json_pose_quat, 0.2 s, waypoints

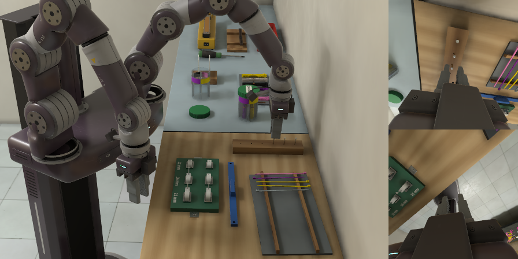R 306 -166 117, 1 0 -100, 0 -100 0, 24. L 425 369 70, -4 1 -100, 50 -87 -3, 20. Base. Camera 1016 -1020 920, -47 73 -49, 84 54 0
{"right": {"position": [0.306, -0.166, 0.117], "rotation": [0.002, -1.000, 0.000, -0.003], "gripper": 0.024}, "left": {"position": [0.425, 0.369, 0.070], "rotation": [0.011, -0.966, -0.257, 0.017], "gripper": 0.020}, "base": [0.000, 0.000, 0.000]}

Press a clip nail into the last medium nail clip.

{"right": {"position": [0.307, -0.167, 0.117]}, "left": {"position": [0.427, 0.372, 0.069], "rotation": [0.014, -0.966, -0.258, 0.019]}}
